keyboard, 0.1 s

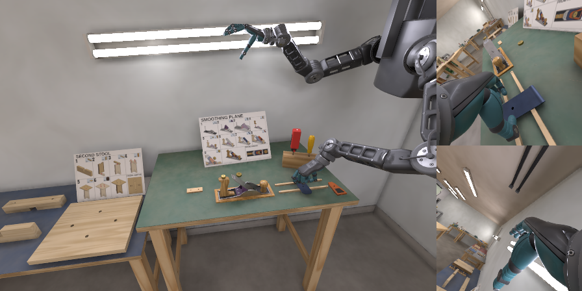R 69 29 974, -81 57 -11, -56 -82 -8, 96, tips 15 -12 123, 21 106 124, 4 106 125, -13 107 122. L 387 649 771, 1 100 0, 99 -1 11, 33, tips 15 -14 109, 15 -79 110, 6 -44 74, -10 -40 66. Base. Camera 680, -3 47 88, 100 5 0

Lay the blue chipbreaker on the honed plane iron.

L> f5
